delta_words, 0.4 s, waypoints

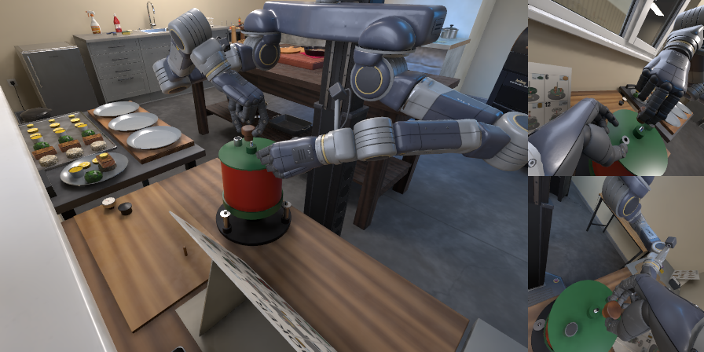R -39 275 614, 0 100 0, 95 0 -31, 26, tips 15 26 124, 24 67 125, 6 67 125, -10 42 56, -22 42 51. L 15 314 562, -39 50 78, 89 -1 45, 20, tips 15 -22 125, 15 -71 126, 7 -43 74, -10 -40 66, -22 -39 60. Base. Camera 582, 0 56 83, 100 0 0

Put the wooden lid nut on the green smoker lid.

R right 2 down 3 away 5 close 15t501514497i499494499m500493497r500500501l500500500 L right 0 open 1t500500500i500501500m500500500r500500500l500500500 B500500500
